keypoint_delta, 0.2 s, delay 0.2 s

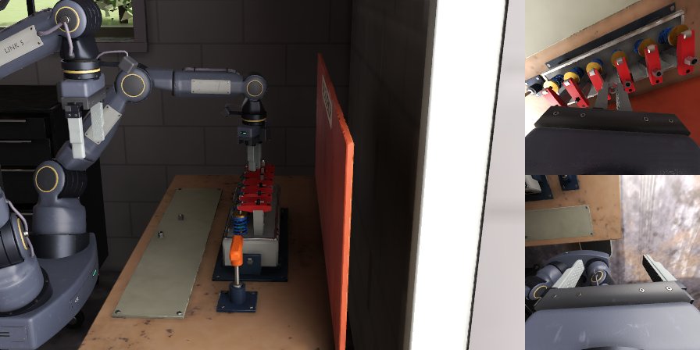R -322 301 1105, 0 100 0, -4 0 -100, 110. L -25 518 1644, 0 100 1, 49 0 87, 14. Base. Camera 738, 0 32 95, 100 1 0

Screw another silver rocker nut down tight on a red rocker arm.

R500500500 L517508462489500490510500510 B500500500
